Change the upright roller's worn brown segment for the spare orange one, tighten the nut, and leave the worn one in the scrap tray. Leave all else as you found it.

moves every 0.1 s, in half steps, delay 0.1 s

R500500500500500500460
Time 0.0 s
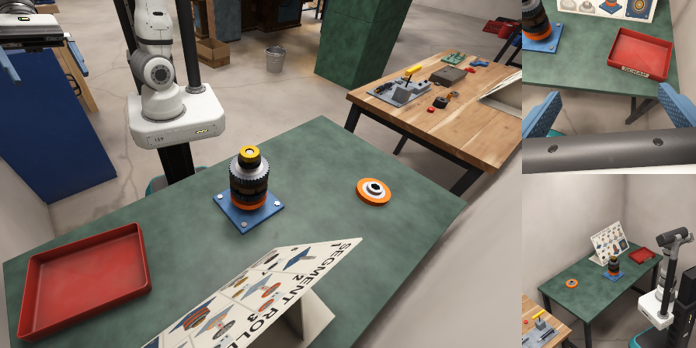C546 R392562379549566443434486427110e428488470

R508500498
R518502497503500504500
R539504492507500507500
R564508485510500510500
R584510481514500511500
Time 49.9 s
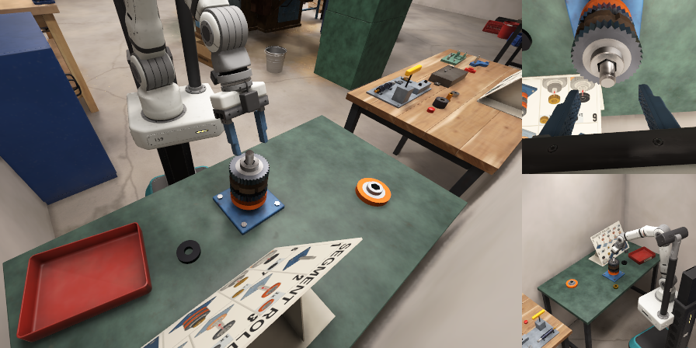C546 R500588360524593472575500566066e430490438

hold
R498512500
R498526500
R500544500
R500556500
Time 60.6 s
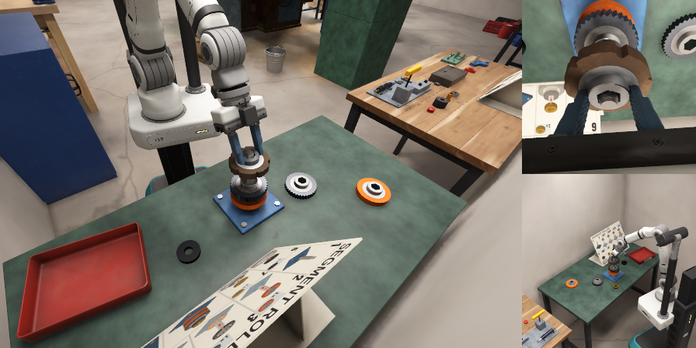C546 R500594359526592470575500566045e432490437

R498450500
R500468498
R500484500
hold
hold
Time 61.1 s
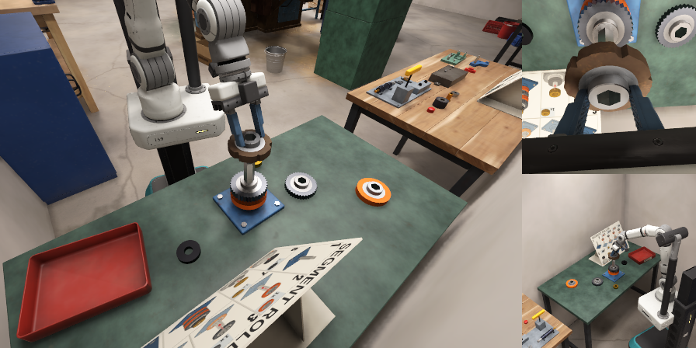C546 R500583360526592471575500566045e428489441

hold
R488496492500502500500
R474492483500506500500
R449492467500510500500
R428496455500516500500
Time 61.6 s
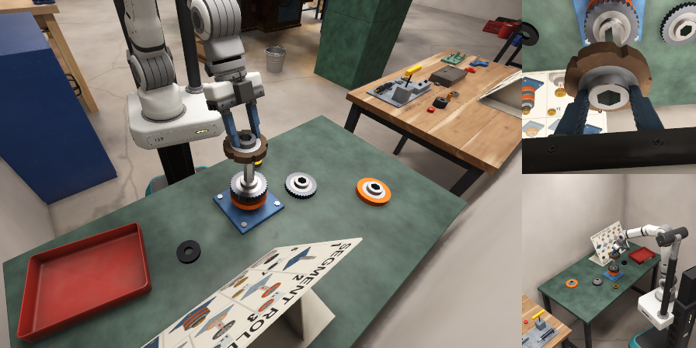C546 R496582357525592470577500564045e428489441

R414506446500520500500
R409514441498522500500
R406524439498522500500
R406532439500522500500
R407538441500522500500
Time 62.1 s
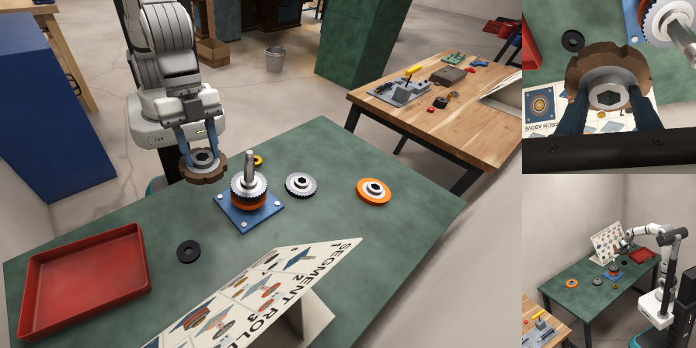C546 R474586342520592466587500549045e424489437

R409540443500522502500
R409542443498522502500
R411544442500522500500
R411544442500520500500
R411544442500520500500
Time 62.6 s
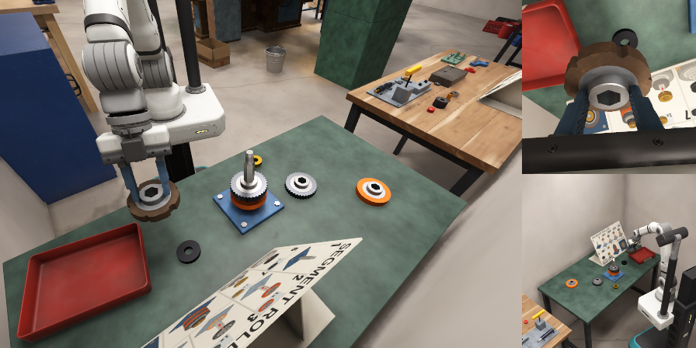C546 R450597326513592463595499531045e422492426

R411544444498522500500
R411544442498522500500
R411544444500522502500
R414548446500520502500
R423556452500518500500
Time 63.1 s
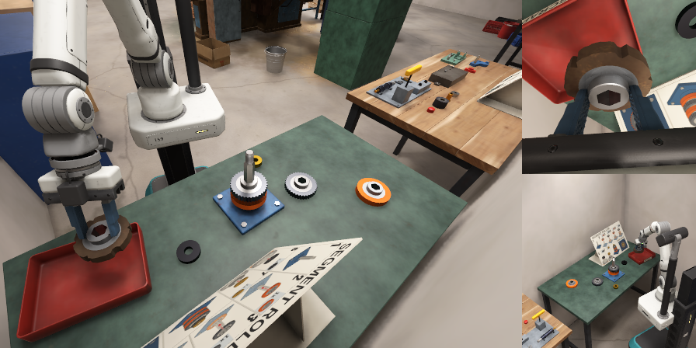C546 R427609311505592461599500513045e418498411

R439560461500518500500
R463550477498512500500
R484534491498506500500
R496516499
R500504498500502500500
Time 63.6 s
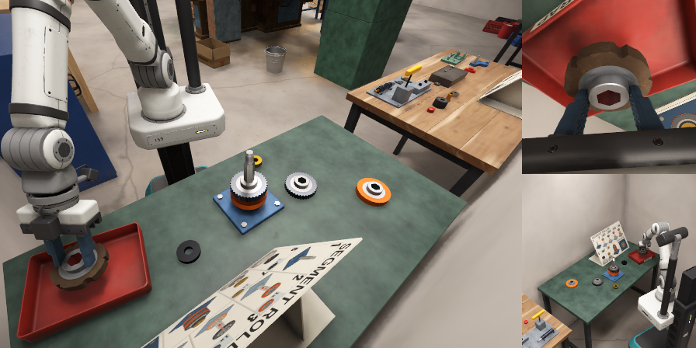C546 R416621304501592460600500502045e414506399

hold
R500498502
R500500502
R500506502
R500516500
R500532500
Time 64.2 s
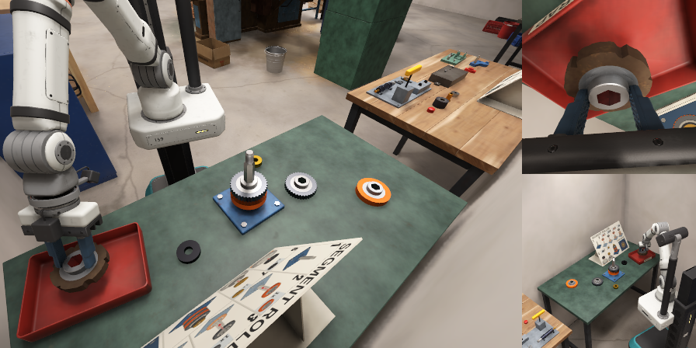C546 R416622304501592460600500501045e414506398

R500544500
R500544500
R500538502
R500526502
R500518500
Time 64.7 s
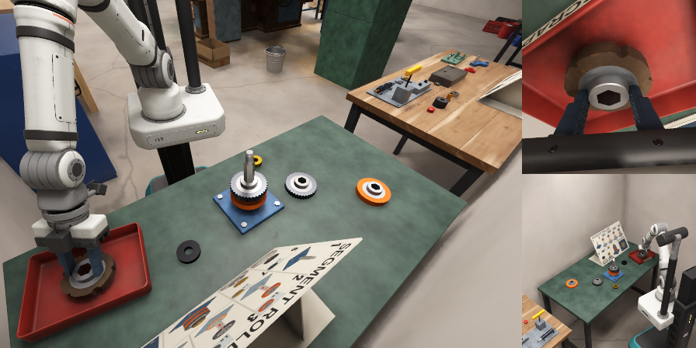C546 R416633304501592461600500501045e414511392

R500508500
hold
hold
R500506502
R500504500502500500521
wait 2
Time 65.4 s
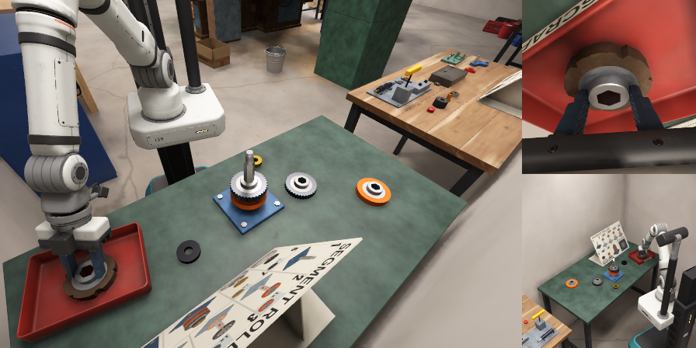C546 R416634304501592460600500501045e414512391

hold
hold
hold
R500500502
R500488502
R507472505500498500500
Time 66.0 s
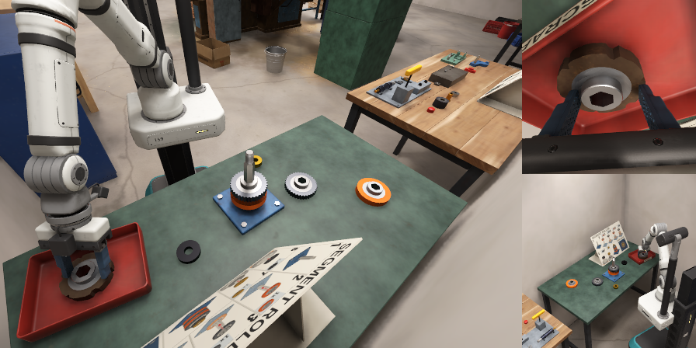C546 R416634304501592461600500501066e414512391

R524448509498496500500
R547436519500494500500
R573438528500490500500
R590450533500486500500
R601462537500484500500
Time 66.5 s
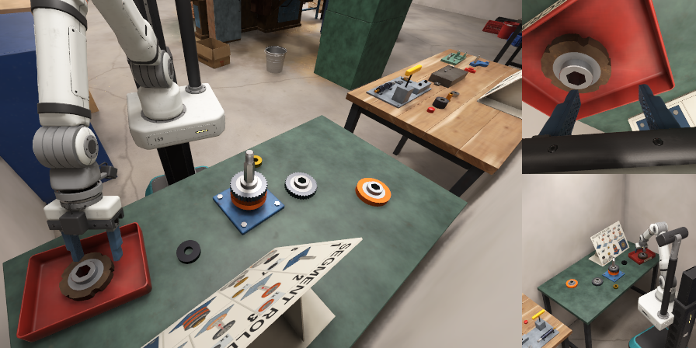C546 R427621309503592460600500507066e418505400

R603468539500484498500
R603472539500484498500
R604472541500484498500
R606472540498484498500
R606472540498484500500
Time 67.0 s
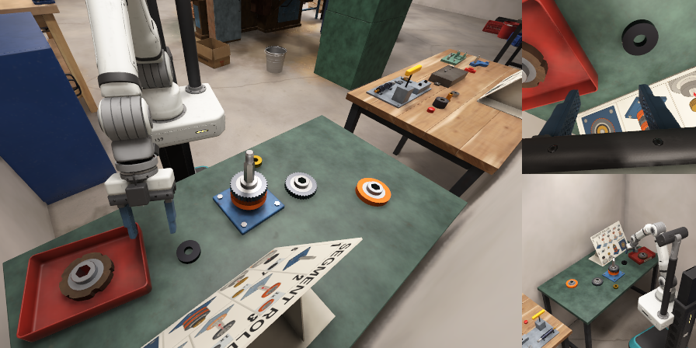C546 R455613319509591460598499522066e427499410

R603472539500484500500
R603472539500484498500
R603472539500484498500
R606476540500484498500
R608482540500484498500
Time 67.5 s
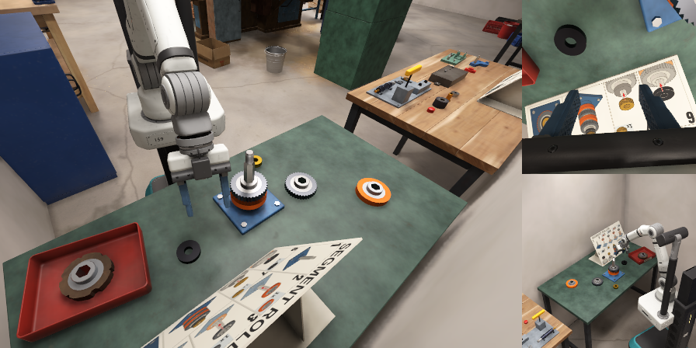C546 R482605330515591461594500535066e435497418

R606486540500484498500
R606490540500484498500
R608496542500484500500
R608502542500484500500
R608506540500484498500
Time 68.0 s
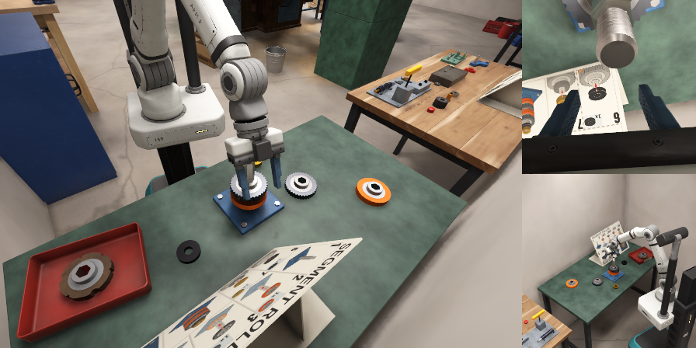C546 R510603341521591463587500548066e444499421

R606508540498484498500
R606514540498484498500
R606520542500484498500
R606522540500484498500
R604524541500484498500
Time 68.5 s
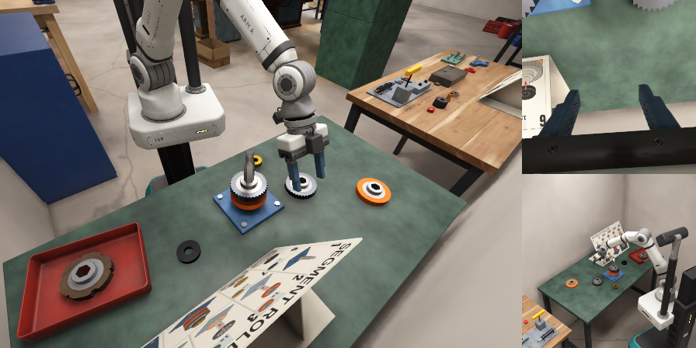C546 R538607352526590466580500560066e458504421

R604524541500486498500
R604524541500486498500
R606524540500484498500
R606526540498484498500
R604526541498484498500
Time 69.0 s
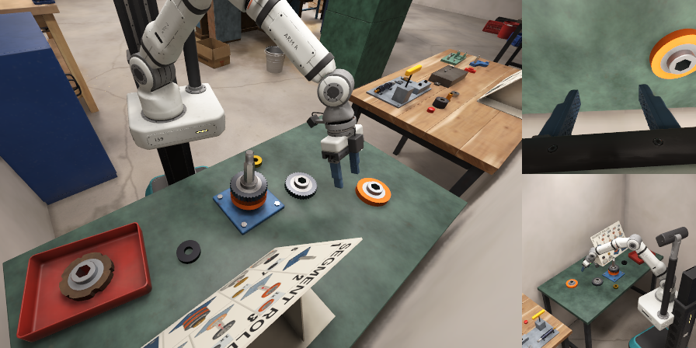C546 R566613363532590469571499571066e474515421

R602528541500484500500
R600530539500484498500
R591540535500486498500
R575546530500488498500
R548544517500490498500
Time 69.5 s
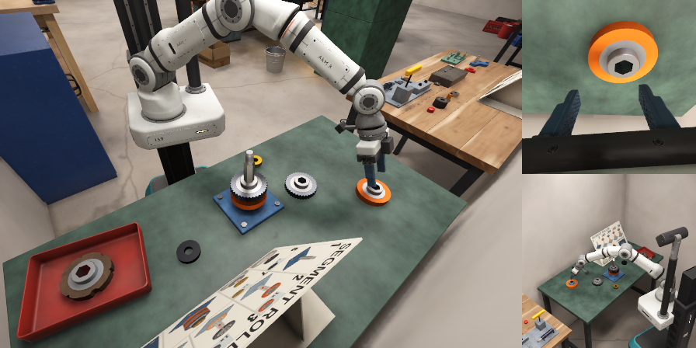C546 R591622373535590473561500580066e490531423

R522532508
R504516501
hold
hold
hold
hold
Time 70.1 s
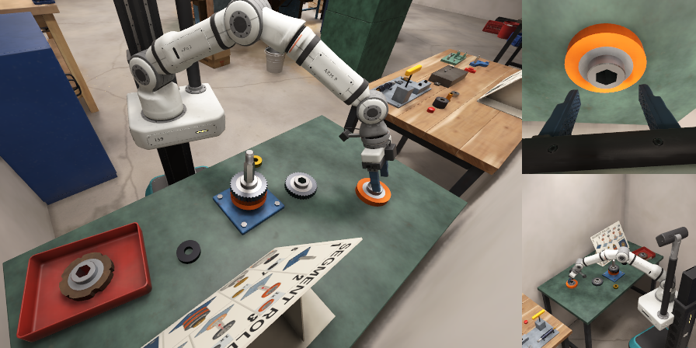C546 R596628375537589474558499582066e494539422

hold
R498512500
R496526501
R496534501
R498532500
R498520500
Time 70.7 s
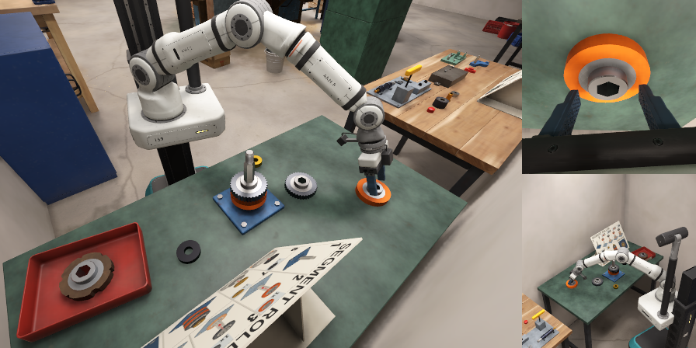C546 R595633375537589474558499582066e495540422

hold
hold
R500498502500498500460
R500500502500498500460
R500500500500500500460
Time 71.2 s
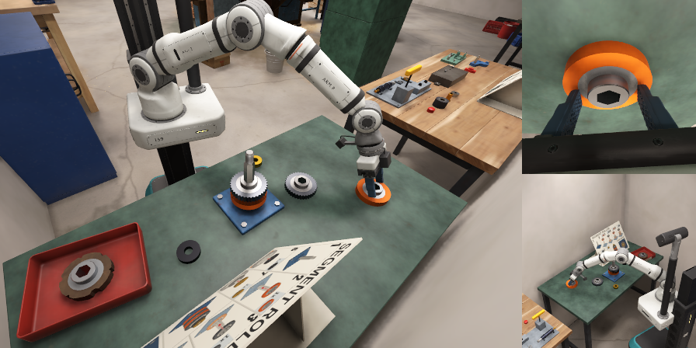C546 R595635375537589475557499582059e496541422

R500498500500502500460
R500500500500500500460
R500500500500500500490
R500498500500500500490
R500492500500500500490
R500484500
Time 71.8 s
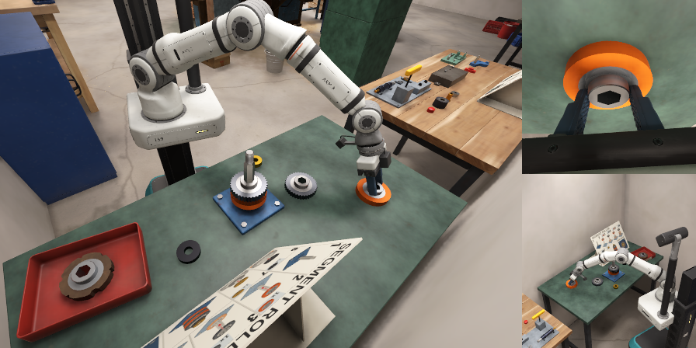C546 R595635375537589474558499582045e496541422

R500470500
R498464500
R498466500
R498476500
R500486500
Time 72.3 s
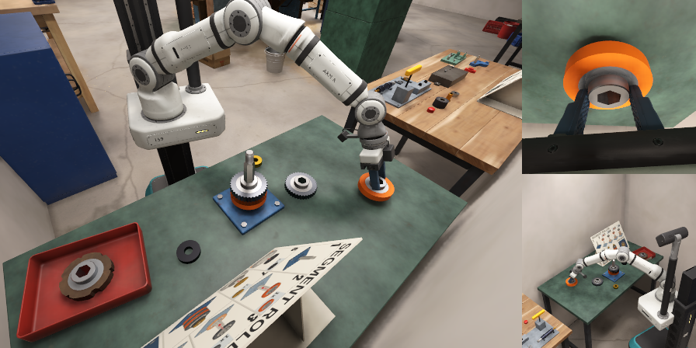C546 R595629375537589474557500582045e494538422

hold
hold
R490492500
R477482498
R458466494498502500500
R441452491
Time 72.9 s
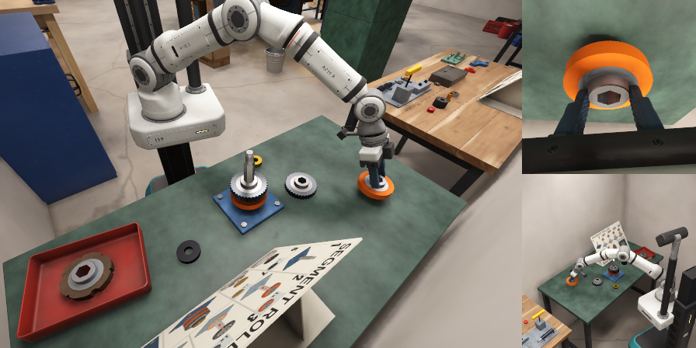C546 R593626374537589474558499582045e492535423

R425442490500502500500
R416438488502504500500
R414436487
R416436488500504502500
R414436488
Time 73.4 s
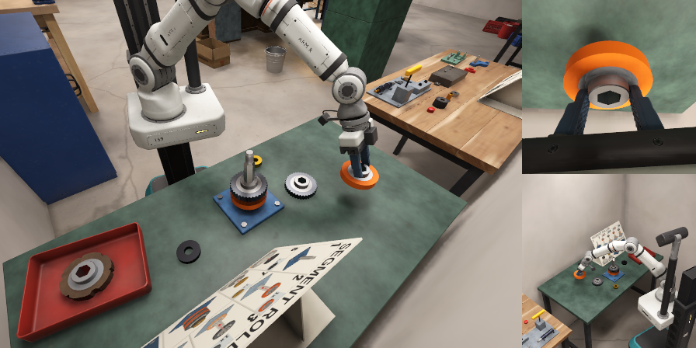C546 R574612371537589474560499580045e478517424

R414436488500502500500
R414436488500504500500
R414436488
R414440488500504500500
R412442487
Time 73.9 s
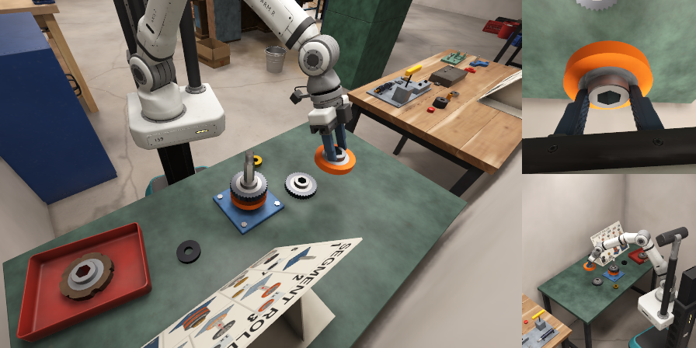C546 R552596368536589472562500579045e459502429

R407446486500504502500
R405450486
R404456486500504500500
R402462487
R399472485500504500500
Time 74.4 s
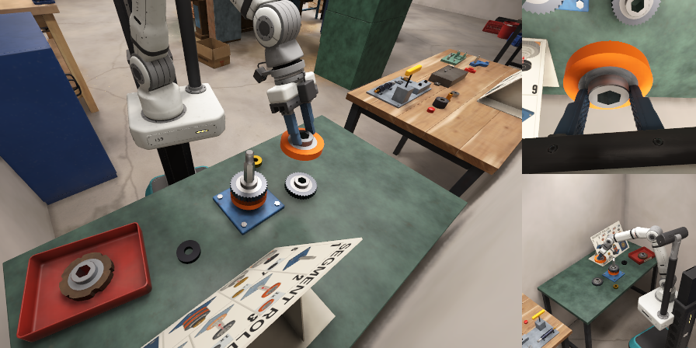C546 R528583364535589471564499577045e440493435

R399484485
R407500486498502502500
R422512487498502502500
R449522492
R477522496500502500500
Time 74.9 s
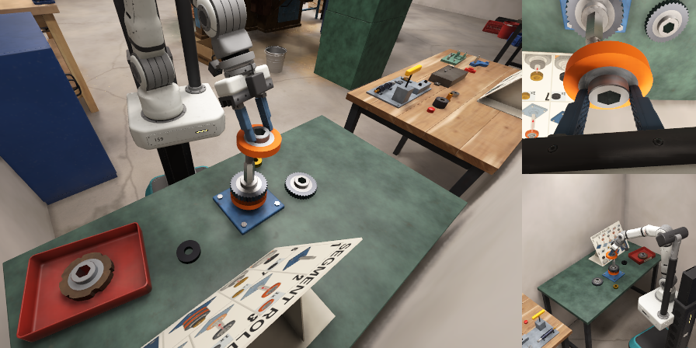C546 R503580360534589470566500575045e427489442

R494514499
hold
hold
hold
R498506502500502500500
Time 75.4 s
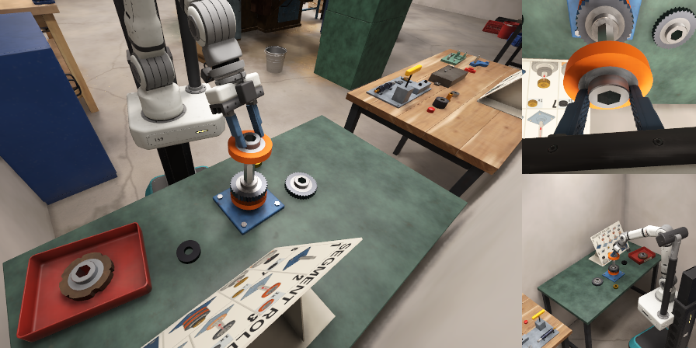C546 R500583360534589470566500575045e427489441

R498516502
R498528500500502500500
R500536500
R500546500
R500554500
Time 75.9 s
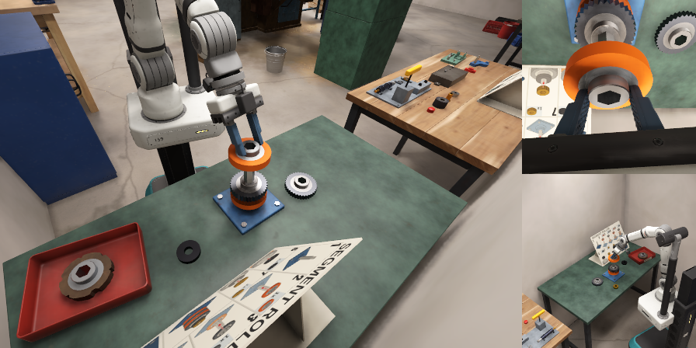C546 R500590360533589470567500574045e428489440

R500556500
R500558502
R500554502
R500548502
R502536502
